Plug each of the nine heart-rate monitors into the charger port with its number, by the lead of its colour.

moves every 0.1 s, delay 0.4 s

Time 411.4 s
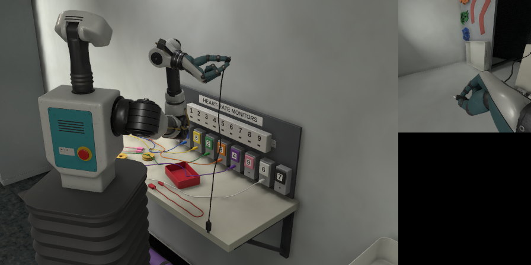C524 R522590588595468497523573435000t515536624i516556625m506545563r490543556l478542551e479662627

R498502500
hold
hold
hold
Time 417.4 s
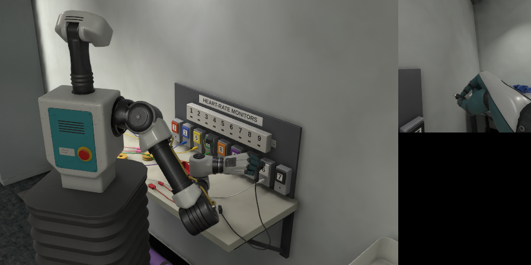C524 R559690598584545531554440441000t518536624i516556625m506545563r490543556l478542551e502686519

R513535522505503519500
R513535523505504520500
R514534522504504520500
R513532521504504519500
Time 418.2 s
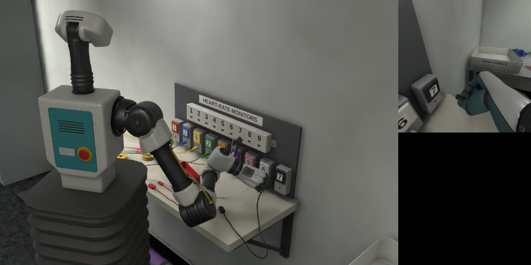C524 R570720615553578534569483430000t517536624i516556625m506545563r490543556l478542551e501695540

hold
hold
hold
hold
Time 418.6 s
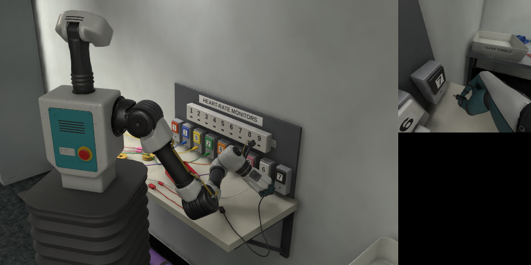C524 R573730621540585536567500426000t516536624i516556625m506545563r490543556l478542551e503695549

hold
R501498500
hold
Rt508529487
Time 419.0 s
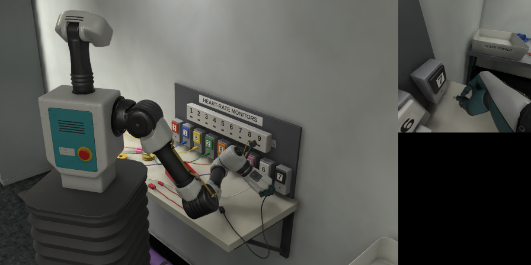C524 R573730621539585536567500426000t512537624i516556625m506545563r490543556l478542551e503695550

hold
hold
hold
R501499502500503500500
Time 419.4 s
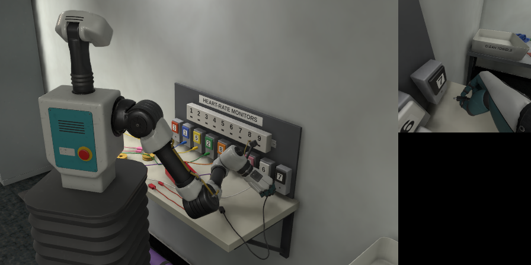C524 R574730621539585536567500426000t511537623i516556625m506545563r490543556l478542551e503695550

R504499505500506500500
R506499507501507499500t509530486
R506499507501508499500
R506499506501508499500
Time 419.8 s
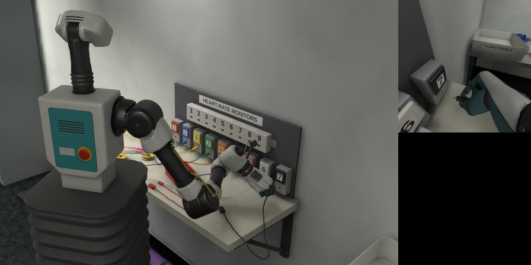C524 R574730621540585536567500426000t512537624i516556625m506545563r490543556l478542551e503695550

R505498506500508500500
R505498506500507500500
R504498506501506499500
R502498503501504499500
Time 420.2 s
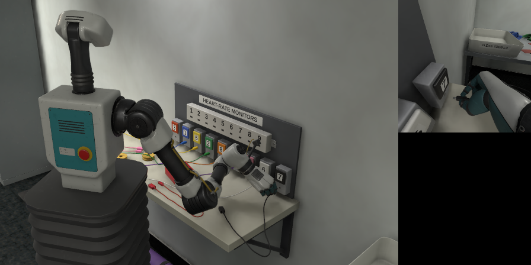C524 R576730623543584533560500420000t513536624i516556625m506545563r490543556l478542551e503695557

hold
hold
hold
R499498502
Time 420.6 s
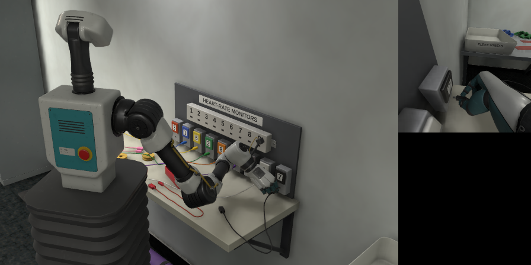C524 R579730625547584529551501414000t514536624i516556625m506545563r490543556l478542551e502695564

R500499504
R501499505
R502498504
R503498504500501500500
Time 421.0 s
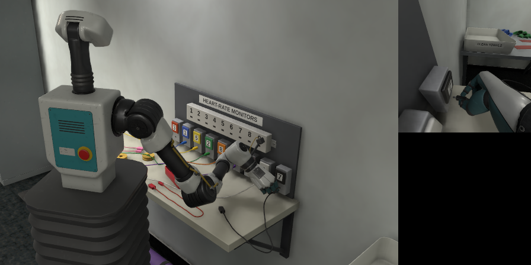C524 R579730625547583528550501414000t514536624i516556625m506545563r490543556l478542551e502695565

R502498504500503500500
R501498503
Rt509530486
hold
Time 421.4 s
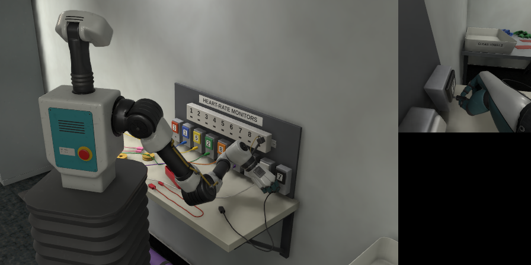C524 R580730627547584528550501414000t514536624i516556625m506545563r490543556l478542551e502695567

hold
R498499499500498500500
R494499495500497500500
R490499491
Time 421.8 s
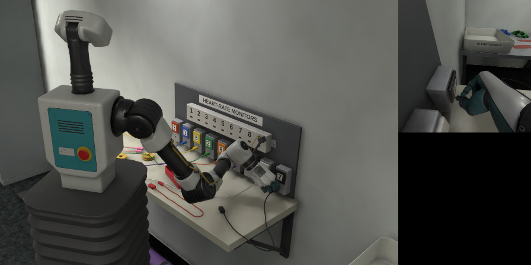C524 R581730627548584527548501412000t513536624i516556625m506545563r490543556l478542551e502694570

R488498488
R491497492
hold
R498498500
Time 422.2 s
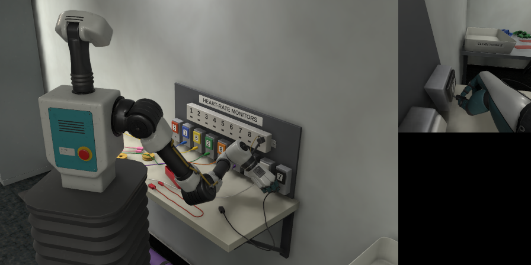C524 R580730626547584528550501414000t517536624i516556625m506545563r490543556l478542551e502695568

Rt502531486
hold
R499498500500499500500
R500498501500496500500
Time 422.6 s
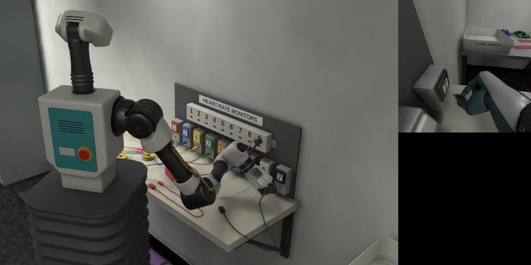C524 R577730624547584528550501414000t519536624i516556625m506545563r490543556l478542551e501696563

R501498501500493500500
R501498502500492500500
R500498502499493500500
R500497502499493500500t501530486
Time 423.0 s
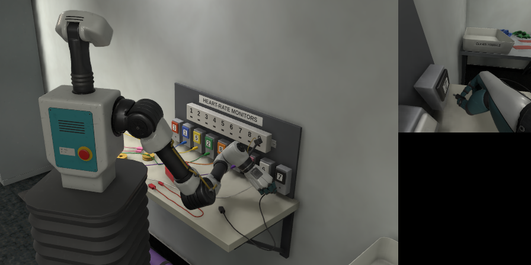C524 R577730624547584528551501414000t518536624i516556625m506545563r490543556l478542551e501696563

R501497502500493500500
R501497502500493500500
R500498501500495500500
hold
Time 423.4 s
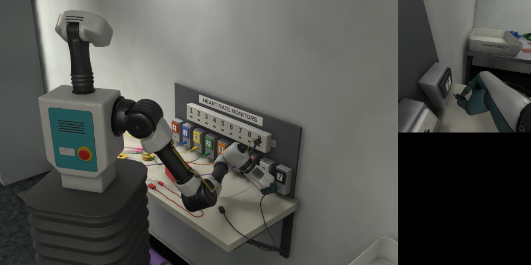C524 R577730625543584532560500420000t518536624i516556625m506545563r490543556l478542551e502696560

R499498500
hold
hold
R501498501
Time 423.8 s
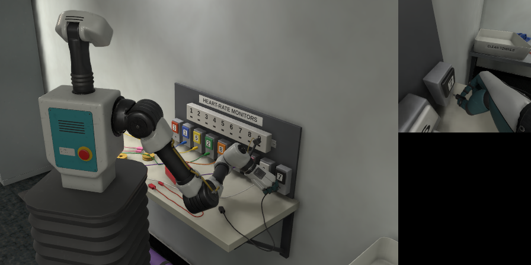C524 R578730626540584536566500425000t518536624i516556625m506545563r490543556l478542551e503695557

R503498502t500530486
R504499503
R503499504
R502498505500501500500
R502498505500502500500
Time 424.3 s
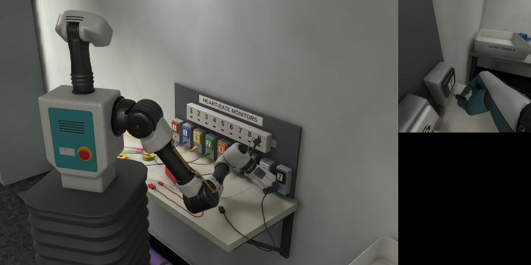C524 R578729626540584536566500425000t518536624i516556625m506545563r490543556l478542551e504695557

R501498503500502500500t506530486
hold
hold
R496499497500499500500
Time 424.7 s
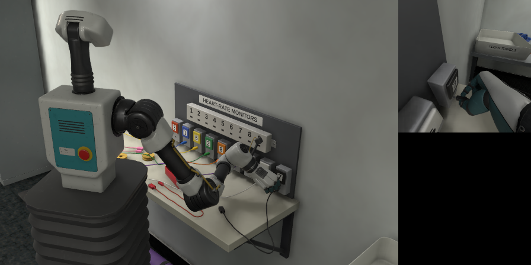C524 R580729627541584535565500424000t512536624i516556625m506545563r490543556l478542551e504695559

R493498493500498500500t509529487
R489498489500498500500
R488498489
R491498493
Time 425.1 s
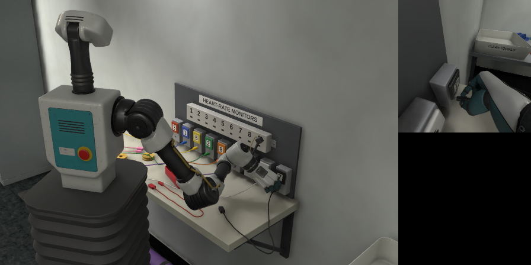C524 R580729628541584535564500424000t511537624i516556625m506545563r490543556l478542551e504694561

hold
R499499500t509530486
hold
hold
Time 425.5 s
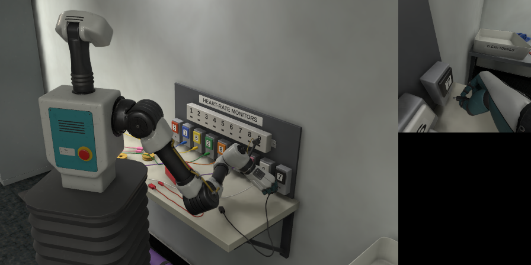C524 R577730624540584536566500425000t512536624i516556625m506545563r490543556l478542551e504695555

R499498500
hold
R500498500500501500500
R501499501500504500500
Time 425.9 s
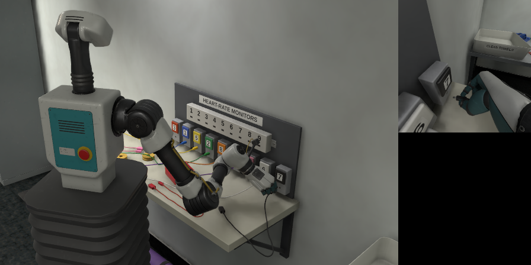C524 R576730624540584536566500425000t514536624i516556625m506545563r490543556l478542551e503695554

R502500502500506500500
R502500503500508500500
R502500503500508500500
R502500503500507499500
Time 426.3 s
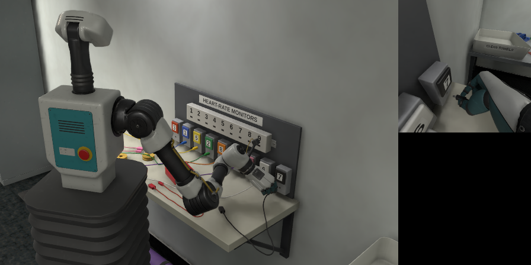C524 R577729624540584535565500424000t516536624i516556625m506545563r490543556l478542551e503695555

R501500502500507499500
R501499502500506500500
R501499502500505500500
hold
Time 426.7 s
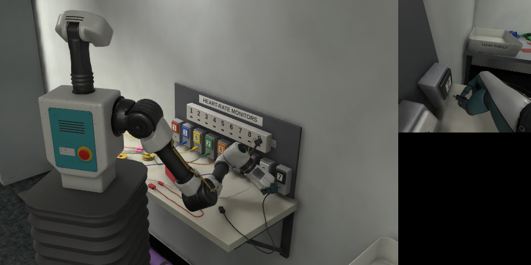C524 R578730625544584531557501418000t516536624i516556625m506545563r490543556l478542551e503695560

hold
hold
R499498502
R499498504
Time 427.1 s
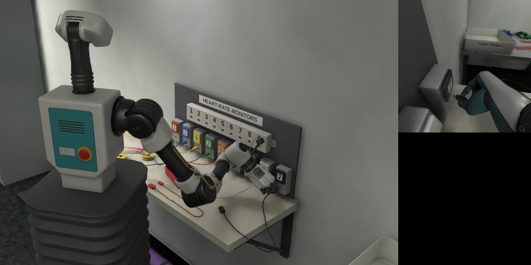C524 R579731625546584528551500414000t516536624i516556625m506545563r490543556l478542551e502695565

R500498505
R502498504
R503498504501501500500
R503498505501502500500
R501499503500502500500
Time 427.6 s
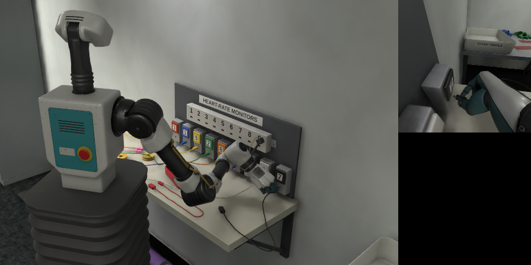C524 R579731626547584528551500414000t516536624i516556625m506545563r490543556l478542551e501695567

hold
hold
R498499499500499500500
R494498495500497500500
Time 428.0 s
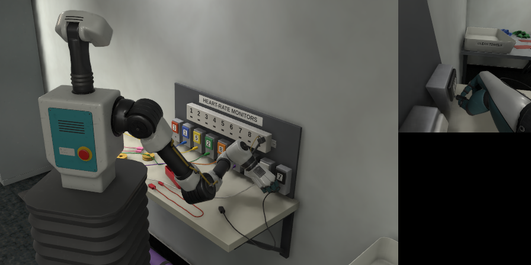C524 R580731628547584527549501413000t515536624i516556625m506545563r490543556l478542551e502695569

R490498491
R488498489
R491498492
hold
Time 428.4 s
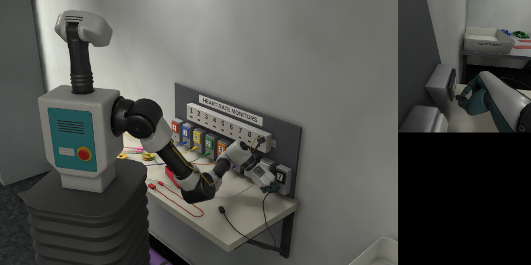C524 R580731627547584527549500413000t516536624i516556625m506545563r490543556l478542551e501695570

Rt504530485
hold
hold
R501497502
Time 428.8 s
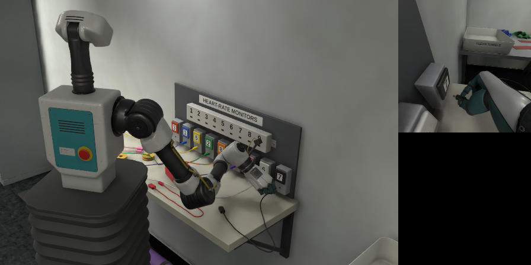C524 R576731624546584528551500414000t516536624i516556625m506545563r490543556l478542551e501696564

R504496505
R505495507
R505496507
hold
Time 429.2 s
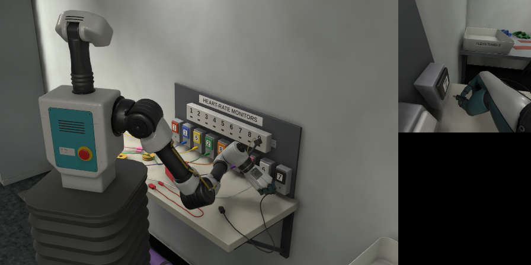C524 R577731624546584528551500414000t515536624i516556625m506545563r490543556l478542551e501696564

R501498501
hold
hold
R499498500
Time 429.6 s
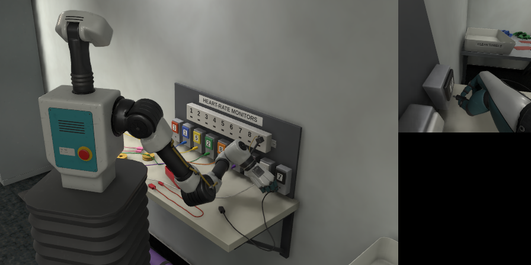C524 R579730627546584528551500414000t515536624i516556625m506545563r490543556l478542551e501695567

R500498500
R501498501
R501498502
R501498502
R501498502
R501498502500502500500
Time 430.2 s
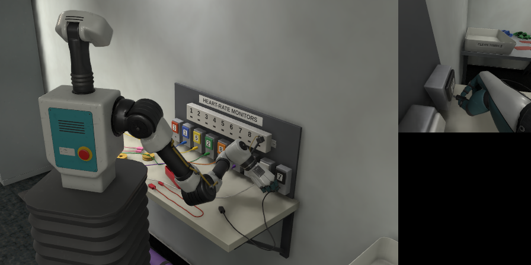C524 R579730627546584528551500414000t515536624i516556625m506545563r490543556l478542551e502695568

R501498503
R500499502500502500500
hold
hold
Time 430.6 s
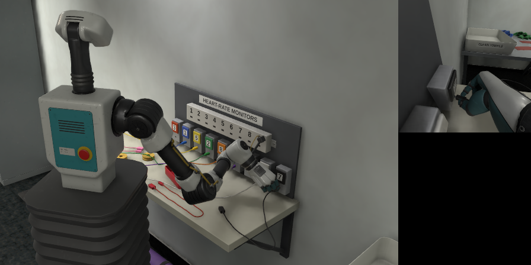C524 R580730628546584527551500414000t515536624i516556625m506545563r490543556l478542551e502695569

R501498501501501499500
R501498501501502499500
R501498501
R501499502500502500500
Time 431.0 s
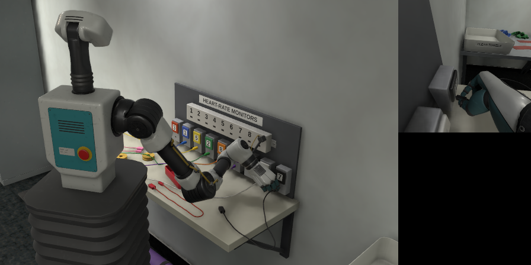C524 R580730628547584526549500413000t515536624i516556625m506545563r490543556l478542551e502694571

R502499502
R502499503501501499500
R502498503t508529487
R501498504
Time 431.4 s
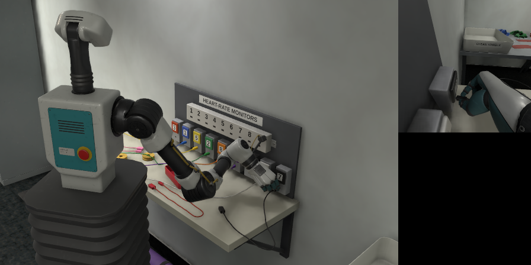C524 R581729628548584526547501412000t513536624i516556625m506545563r490543556l478542551e502694571

R501498504501500499500
hold
hold
R502499503501500500500t510529487
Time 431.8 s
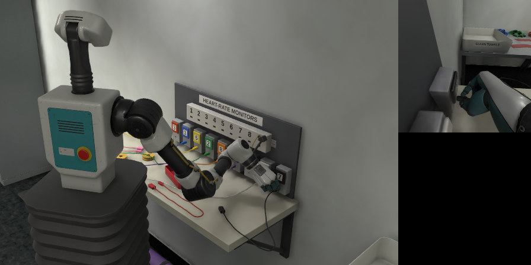C524 R581729628549584525545501411000t512537623i516556625m506545563r490543556l478542551e502694572

R503499504502501499500
R504498505502502498500
R503499506503502498500
R504500507503503498500
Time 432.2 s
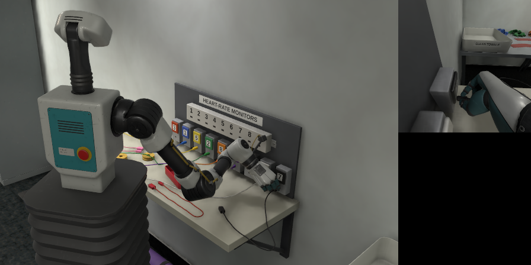C524 R581729628549583526545501411000t512537623i516556625m506545563r490543556l478542551e502694573

R505501507502503499500
R505500507501503499500
R504499508501503499500
Rt512529487
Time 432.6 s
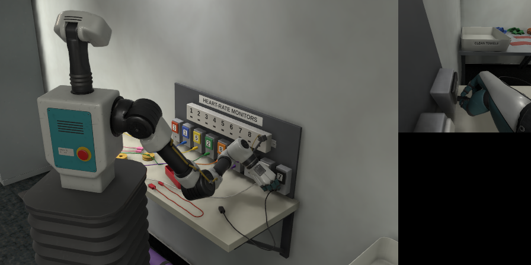C524 R582729629551582526542503409000t512537623i516556625m506545563r490543556l478542551e502694573

hold
hold
R502498503499493501500
R502497499497487503500t514528487
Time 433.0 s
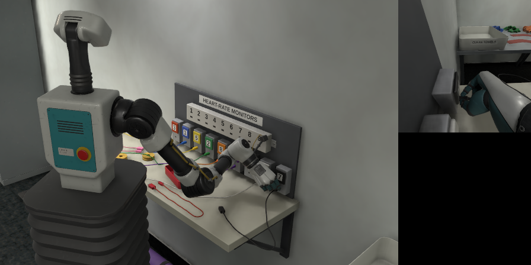C524 R582729629553581524538503407000t511538623i516557625m506545563r490543556l478542551e501693576

R501497497496486503500
R500497496496488503500
R499497497497493502500
R498497497498497501500
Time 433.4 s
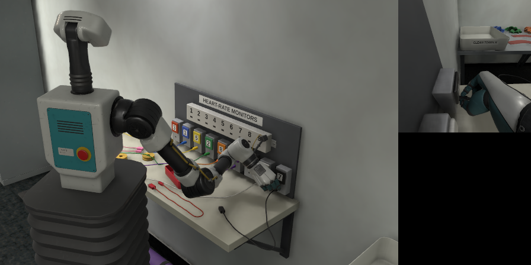C524 R582729629551582526542502409000t512537623i516557625m506545563r490543556l478542551e502693576

R498497498
hold
hold
R499497499t505516494i503484493
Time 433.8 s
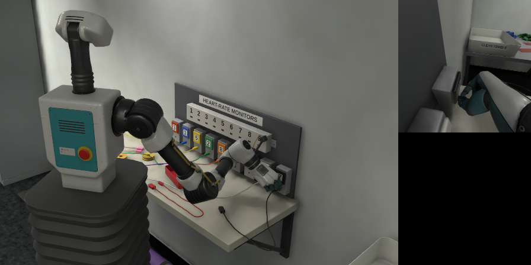C524 R582729628544585529554500416000t515536624i516556625m506545563r490543556l478542551e504694569

R500496499501500499500t500501500i500499500
R497489497t500498500i500502500
R493481494t501497500i499504500
R488475489t501494499i499509499m500500502r500499502l500499501
R483475485t500494500i499508500m500497504r500498504l500500503
R482478484m500499507r500499503l500499503
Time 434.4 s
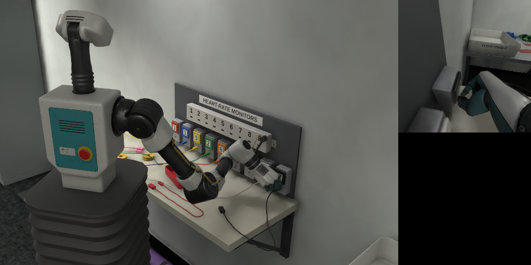C524 R582729628544585528555500416001t515534624i516556625m506545562r490543556l478542551e504694568

R483481485m500500504r500499506l501498506
R489488491m500500503
Rm500501504r500499505l500500503
Rt500501500r500500502l500500502
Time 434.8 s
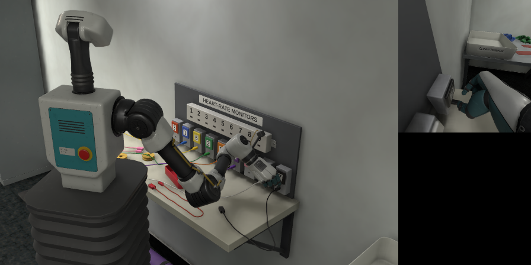C524 R579721624544585529555500416010t515529624i515564625m506544564r490542558l478541552e505693562

Rm500501504r500500502
hold
hold
R491492500499496500500t500496500i500504500l501500500
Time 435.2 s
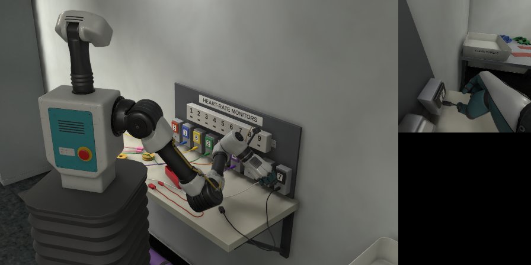C524 R574716620544585529555500416012t515527624i515566625m506543570r490540564l478539558e507693557

R484486501498492501500
R479483504497488502500
R479487507496486504500
R479490509495484506500
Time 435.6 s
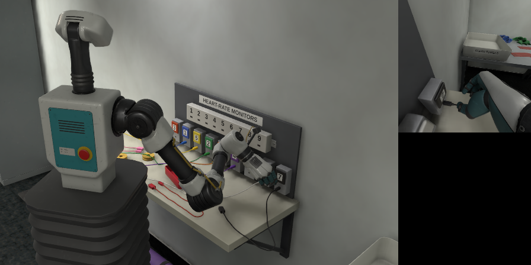C524 R574717621544585529555500416012t515528624i515566625m507544574r490540566l478539559e507693557

R479493511494482508500
R480494512495482508500
R481496513495482508500
R482497513495482508500
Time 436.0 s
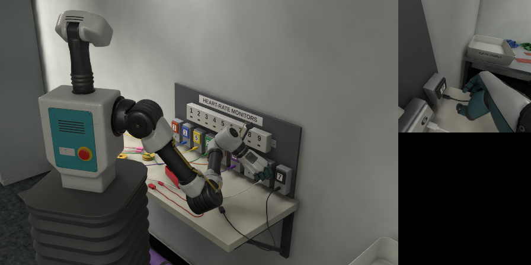C524 R567712622537587532566499425018t515524624i515569625m507544574r490540566l479539559e506693554

R482498513495482508500
R482498514495482507500
R482499514496481507500
R482500515496481507500
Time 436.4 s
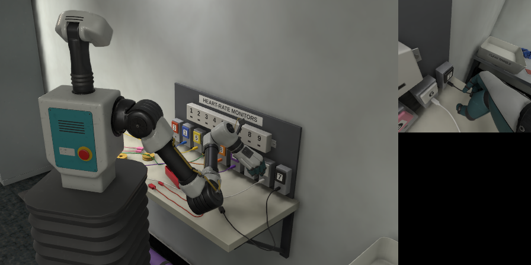C524 R559710627520593532582502443018t515524624i515570625m507544574r490540566l479539559e507693553

R483500514496482507500
R482501515497482507500
R482501515497481507500
R482501515498481507500
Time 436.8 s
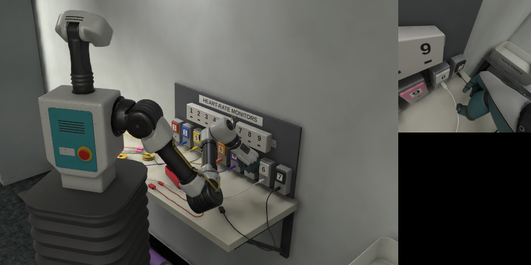C524 R552710631504596529592507462018t515524624i515570625m507544574r490540566l479539559e507693555

R482501516498481506500
R482503516499481506500
R481503516499481506500
R482502516500481506500
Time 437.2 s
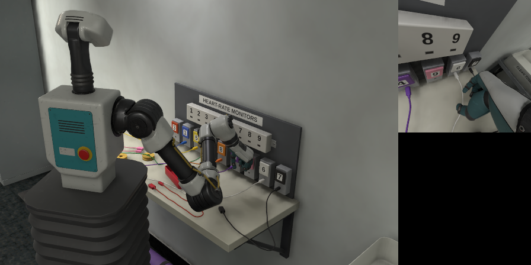C524 R544711637486597522598517490018t515524624i515570625m507544574r490540566l479539559e506693558

R482502516500482505500
R484501513501486504500
R486500509501489503500
R492498505501494502500
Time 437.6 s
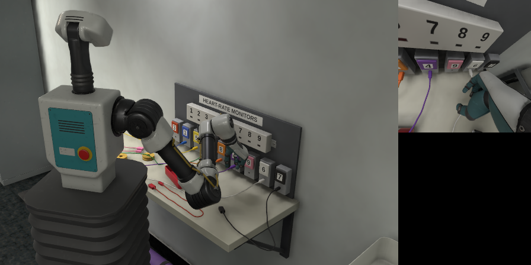C524 R537713644473595514596525515018t515524624i515570625m507544574r490540566l479539559e505693561

R497498502
hold
hold
hold
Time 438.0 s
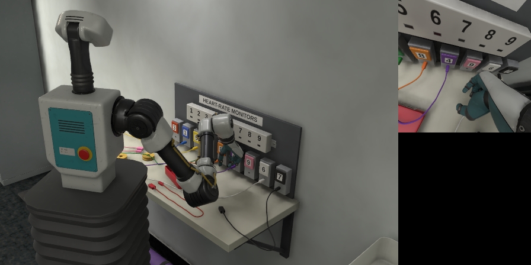C524 R530714649464593508588531535018t515524624i515570625m507544574r490540566l479539559e504694565

B501502499
B502508497
B505517493
B508526489
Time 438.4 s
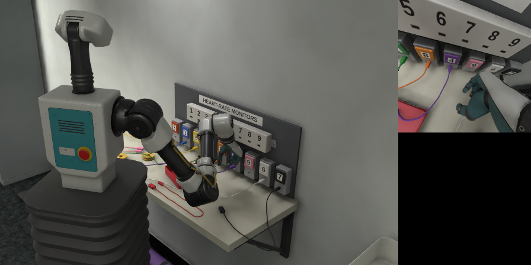C524 R530713649463593508587531537018t515524624i515570625m507544574r490540566l479539559e504694565

B511535486
B514544483
B516552479
B518557476
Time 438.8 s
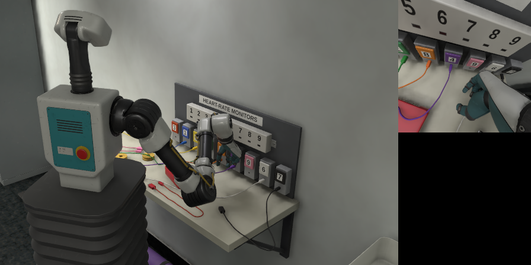C524 R528714649463593509588531536018t515524624i515570625m507544574r490540566l479539559e501694566

B520562474
B522565473
B523569472
B523570471
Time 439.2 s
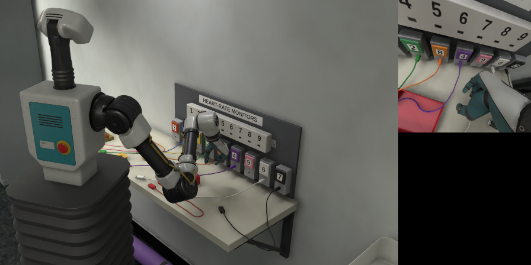C524 R515713654464593510590531531018t515524624i515570625m507544574r490540566l479539559e485694571

B522570471
B522569471
B521566473
B521564474
